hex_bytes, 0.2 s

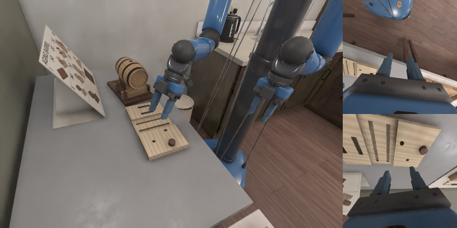R -11 396 497, -31 89 -32, 72 0 -69, 52. L 339 359 475, -10 99 -6, 62 1 -78, 40. Base. Camera 515, 6 63 78, 100 -9 0

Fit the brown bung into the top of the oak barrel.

83AA0C8D67FC7EA7F571A80581D7FD7EE7F880F930800800800
